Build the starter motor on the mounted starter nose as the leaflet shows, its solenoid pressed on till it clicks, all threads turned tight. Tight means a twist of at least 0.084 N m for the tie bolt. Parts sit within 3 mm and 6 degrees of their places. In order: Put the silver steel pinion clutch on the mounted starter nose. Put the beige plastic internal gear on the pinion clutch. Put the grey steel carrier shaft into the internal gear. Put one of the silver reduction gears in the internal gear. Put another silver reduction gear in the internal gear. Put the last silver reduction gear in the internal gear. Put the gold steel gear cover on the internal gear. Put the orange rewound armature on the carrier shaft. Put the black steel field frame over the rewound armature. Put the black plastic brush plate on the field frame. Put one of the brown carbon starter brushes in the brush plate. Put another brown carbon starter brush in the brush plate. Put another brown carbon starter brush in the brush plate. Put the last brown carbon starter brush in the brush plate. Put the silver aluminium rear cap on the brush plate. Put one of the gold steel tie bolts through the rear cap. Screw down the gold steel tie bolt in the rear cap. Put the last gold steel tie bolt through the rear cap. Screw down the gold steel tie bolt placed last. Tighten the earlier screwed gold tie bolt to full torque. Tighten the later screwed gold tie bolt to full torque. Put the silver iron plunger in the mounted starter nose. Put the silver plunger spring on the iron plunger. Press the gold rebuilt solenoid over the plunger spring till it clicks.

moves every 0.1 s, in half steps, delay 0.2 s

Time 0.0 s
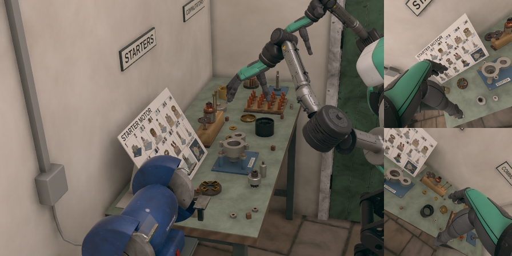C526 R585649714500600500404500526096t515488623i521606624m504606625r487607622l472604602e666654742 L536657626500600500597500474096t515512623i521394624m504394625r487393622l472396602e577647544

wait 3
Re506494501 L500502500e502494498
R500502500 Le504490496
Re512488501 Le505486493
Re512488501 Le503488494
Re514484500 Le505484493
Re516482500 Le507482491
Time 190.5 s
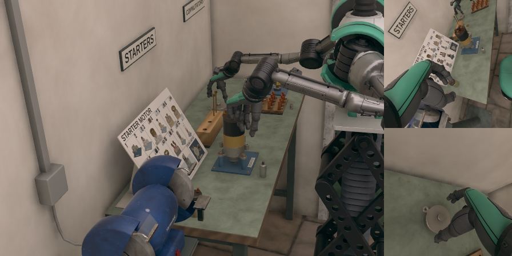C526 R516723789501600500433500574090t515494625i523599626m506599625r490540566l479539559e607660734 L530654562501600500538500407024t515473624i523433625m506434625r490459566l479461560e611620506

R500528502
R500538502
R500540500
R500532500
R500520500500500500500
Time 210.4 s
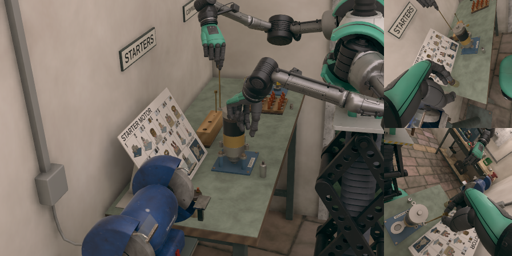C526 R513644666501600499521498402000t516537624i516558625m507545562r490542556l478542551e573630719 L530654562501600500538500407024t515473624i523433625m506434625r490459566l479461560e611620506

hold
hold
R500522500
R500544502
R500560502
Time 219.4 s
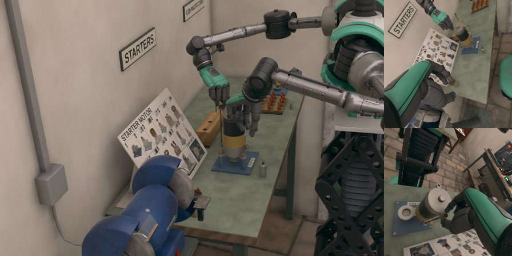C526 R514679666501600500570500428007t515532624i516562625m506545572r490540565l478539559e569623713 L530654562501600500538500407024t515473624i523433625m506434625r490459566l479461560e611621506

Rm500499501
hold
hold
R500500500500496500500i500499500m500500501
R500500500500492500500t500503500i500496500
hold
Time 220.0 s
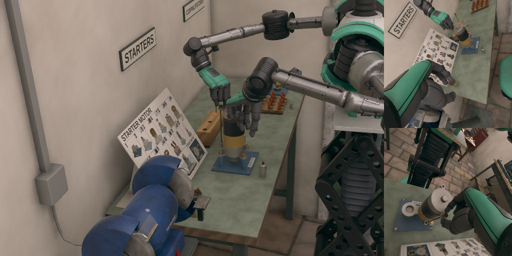C526 R514679666501600501575500434006t515532624i516562625m506544574r490540566l479539559e567623710 L530654563501600500538500407024t515473624i523433625m506434625r490459566l479461560e611621506

Ri500496500
R500500502500506500500t499503500i500496500
R502500502500514500500i500499500
R502500502500530500500t500501500i501497499
R500500500500546500500t501506498i501492497m500500498r500501498l500500499e523498548
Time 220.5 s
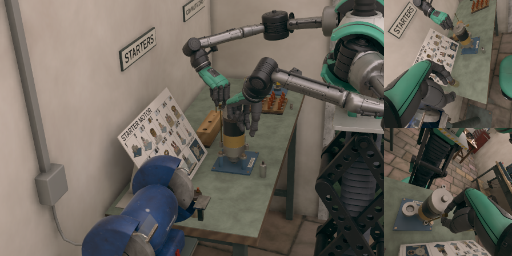C526 R514679666501600501576500434002t515535624i516558626m507544575r490540566l479539559e568623711 L530654562501600500538500407024t515473624i523433625m506434625r490459566l479461560e611621506

R500500500500562500500t502512496i502487495m500500497r500500497l500500497
R500500502500572502500t503513495i502487495
R500498502500576502500t502513495i502487495m500500497r500500497
R500498502498576500500t503513496m500500497r500500497l501501498e547492565
R500498500498578500500m500500497l501501498
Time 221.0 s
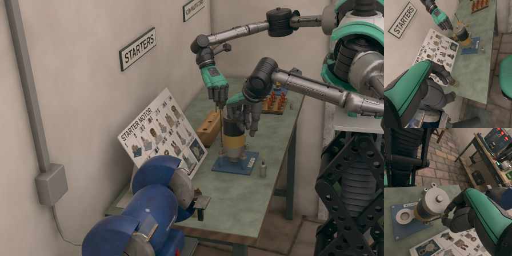C526 R514679666501600502534501406000t515536624i516557625m507544572r490540563l479539557e576623726 L530654562501600500538500407024t515473624i523433625m506434625r490459566l479461560e611621506

R500498500500578500500m500500497r500500497l500501498
R500498500500578502500
R500498500498578502500m500500497r500500497l500500498e534466537
R500498500498578502500
R500498500500576500500m500500497r500501498l500501498
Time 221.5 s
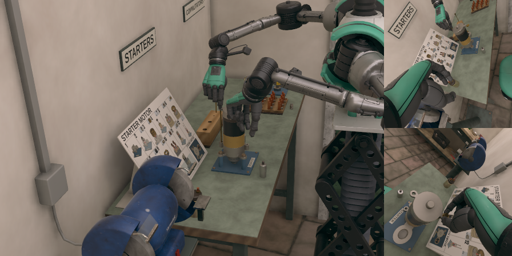C526 R514679666501600501465502406000t515536624i516557625m507544568r491540559l479541554e587618738 L530654562501600500538500407024t515473624i523433625m506434625r490459566l479461560e611621506

R500498500500576500500
R500500500500578500500m500500497r499501499l500501498
R500498500500578500500
R500498500500578500500m500501498r499501499
R500498500500578500500
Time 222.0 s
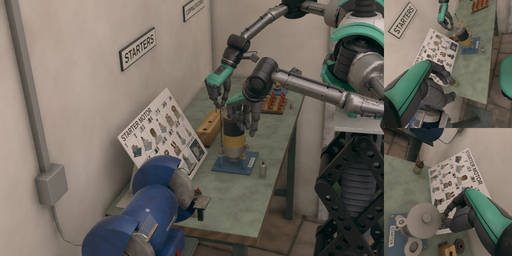C526 R513679666501600501413501451000t515536624i516557625m507544564r490541557l478542551e588610740 L530654562501600500538500407024t515473624i523433625m506434625r490459566l479461560e611621506

R500498500500580500500
R500500500500580500500t503513496r500502499e462502462
R500498500502578500500
R498498500502578500500
R500500500502578500500e456510444
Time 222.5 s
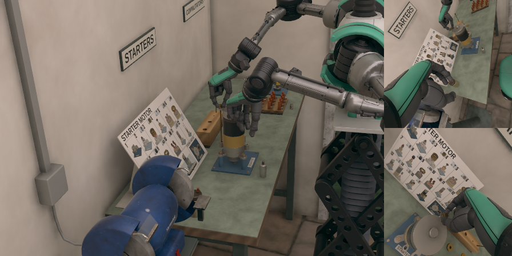C526 R513679667500600500402500520000t515536624i516557625m507545562r490542556l478542551e580611732 L530653563501600500538500407024t515473624i523433625m506434625r490459566l479461560e611620506

R500500500500580500500
R498500500500580498500
R498498500502578498500e465516439
R500498500502578498500
R500500500500578498500t504514495i502489496e474514442
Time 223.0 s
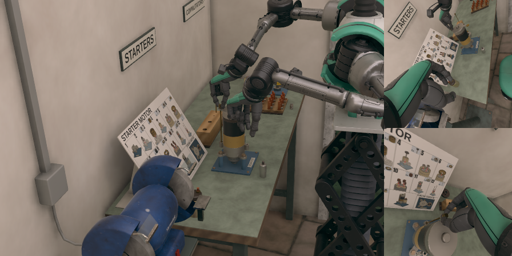C526 R513679667499600500438499579001t515535624i516556625m507545562r490543556l478542551e571615718 L530654562500600500538500407024t515473624i523433625m506434625r490459566l479461560e611621506

R500500500500578498500e475486438
R500500500502568498500e480474444
R500498500502556498500e485474451
R500500500500540498500
R500498500498524498500
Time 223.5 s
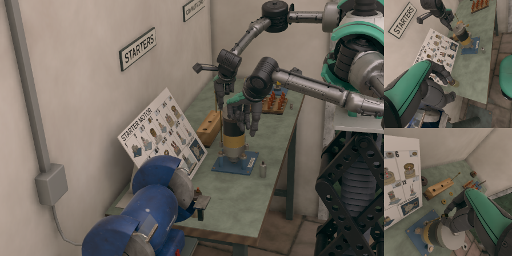C526 R514679667499600502499498600000t515535624i516556625m507545562r490543556l478542551e565612704 L530654562500600500538500407024t515473624i523433625m506434625r490459566l479461560e611621506

R500500502498512498500
hold
hold
R500500500500496498500t503511497i501491497
R500500500500490498500t501503499i500497499
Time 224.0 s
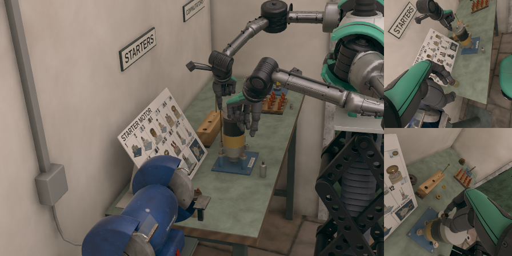C526 R514679667499600501514499599000t515535624i516556625m507545562r490543556l478542551e565613702 L530654562500600500538500407024t515473624i523433625m506434625r490459566l479461560e611621506

R500500500500488498500t500499500i500501500
R500500500500486498500t500498500i500501500
R500500500500474498500t500498500i500502500e503484510
R500500500500460498500
R502498500500438500500t500499500
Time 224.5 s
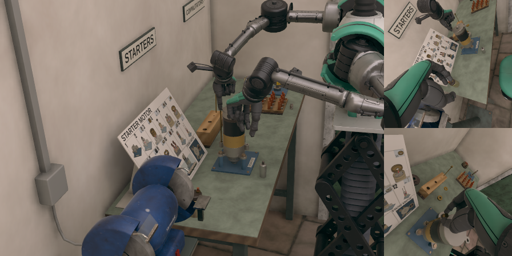C526 R513679667499600501504499600004t515533624i516558625m507545562r490543556l478542551e565611704 L530654562501600500538500407024t515473624i523433625m506434625r490459566l479461560e611621506

R502498500500420500500i500501500
R500498500498406500500e529470561
R500500500498398500500
R500500502500394500500i500501500m500500501r500499501l500500501e546474575
R500500502500392500500
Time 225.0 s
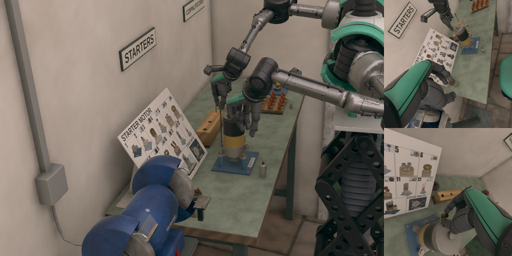C526 R513679667500600501440499580006t515532624i516560625m507545562r490543556l478542551e571604718 L530654562501600500538500407024t515473624i523433625m506434625r490459566l479461560e611621506

R500500500500392500500r500500501e556492574
R502500500498394500500m500499502r500500501l500499501
R500500500498400500500e545494547
R500500502498406498500m500500502r500500502l500500501e533482529
R498500502500416498500m500500502r500499502l501500501
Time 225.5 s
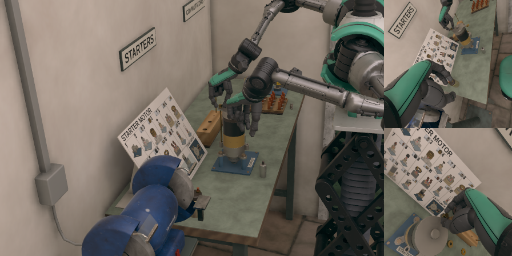C526 R513679666500600501400500495005t515532624i516561625m507545564r490542557l478541552e585601735 L530654562501600500538500407024t515473624i523433625m506434625r490459566l479461560e611621506

R498500502498428500500l501500502
R496500500498434500500m500500502r500499501
R496498500498434500500m500500502r500500502e499552510
R498498500498428500500r500500502l500499501e497582510
R500500502498422502500i499501500m500500502l500499502e492592499 Le498500498
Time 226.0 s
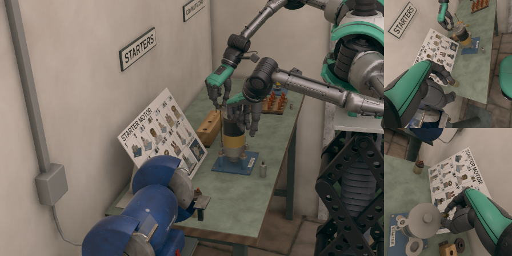C526 R513679666501600501428502431006t515532624i516561625m507544567r490541559l478541554e587604738 L530654562501600500538500407024t515473624i523433625m506434625r490459566l479461560e611621506

R500502502500412500500r500500502
R500496500500400500500m499499503r500500502l500500502
R502506498500392500500m499499504r500500502
R500500498500392500500r500500502l500500502
R500498498500396500500r500500502e438502410
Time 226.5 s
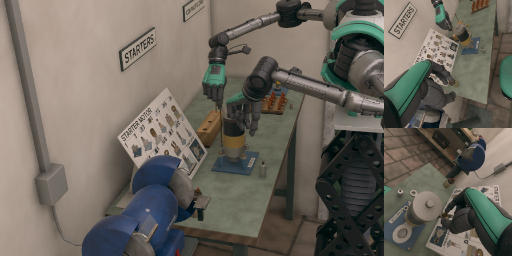C526 R514679667501600501499501400006t515532624i515562625m506544570r490541563l478540556e579622730 L530654563501600500538500407024t515473624i523433625m506434625r490459566l479461560e611620506

R502498498500402500500m500500502
R500500500502418502500r500499501l501500501e457486418
R500500502502434502500r500499501
R500498504504452502500
R500500502504470500500l500499501
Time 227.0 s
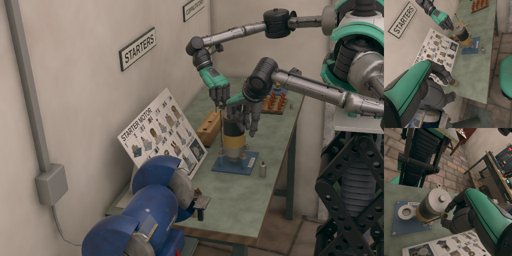C526 R514679666501600500574499433006t515532624i515562625m506543574r490541565l478540558e567621709 L530654562501600500538500407024t515473624i523433625m506434625r490459566l479461560e611621506

R498500500502486500500r500500501
hold
hold
hold
R502500502500498502500t500504500i500495500
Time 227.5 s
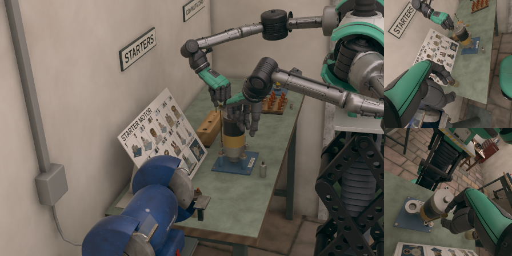C526 R514679666501600501586500448006t515532624i515562625m506543574r490540566l478539559e565621705 L530654562501600500538500407024t515473624i523433625m506434625r490459566l479461560e611621506

R502500502500496502500
R500500502500496500500t500504500i501495500
Rt500499500i501494500
R500500500500506500500t500502499i500497499
R500500500500516500500t501508498i501492497m500500498r500500498l501500499
R500502502500532500500t501514496i502488495m500500497r500500497l501500497
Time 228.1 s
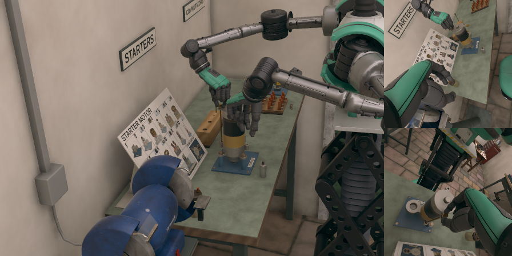C526 R514679666501600501587500450002t515534624i516557626m506543574r490540566l478539559e566621705 L530654562501600500538500407024t515473624i523433625m506434625r490459566l479461560e611621506

R500500502500548500500t502515495i503487495m500500497e515496547
R500500502500564500500i502487495m500500497r500500497
R500500502500574500500m500500497r500500497l501501497
R500500502500580500500i501486495m500500497
R500500500500580502500t504514496m500500497r500500497e546492573
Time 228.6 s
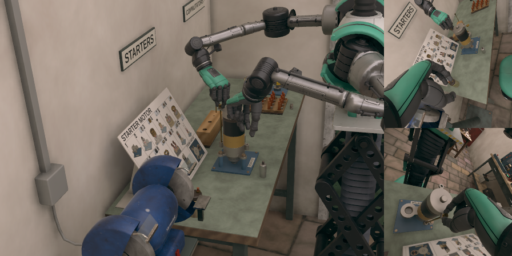C526 R514679666501600501560501420000t514536624i516556625m506543570r490540563l479539556e571621718 L530654562501600500538500407024t515473624i523433625m506434625r490459566l479461560e611621506

R500500500498580502500m500500497r500500497l500500498
R500500500498582500500
R500500502498582500500i502487495m500500497r500501497l500500498e544476552
R500500500500580502500
R500500500500580502500
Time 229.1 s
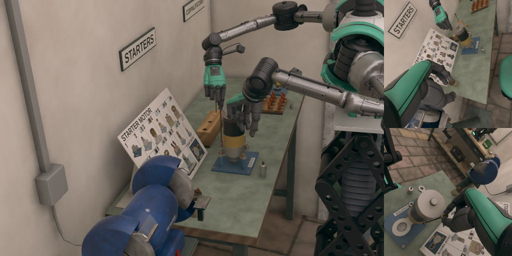C526 R514679666501600501491501400000t514536624i516556626m506544566r491540559l479540553e583618735 L530654562501600500538500407024t515473624i523433625m506434625r490459566l479461560e611621506

R500500500498580500500m500501498r499501499l500501499
R500500500498576500500
R500500500500572500500e506462501
R500500500500572500500t504514495r500502499l500501500
R500500500500576500500
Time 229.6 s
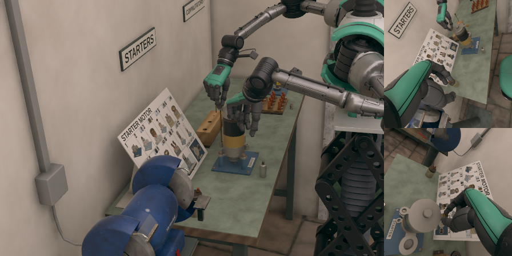C526 R514679666500600501428501431000t514536624i516556626m506545563r490542557l479541551e588607739 L530654562501600500538500407024t515473624i523433625m506434625r490459566l479461560e611621506

R500500500500578500500
R498500500500580500500
R498500500500582500500
R500500500502582500500
R500500500502582500500
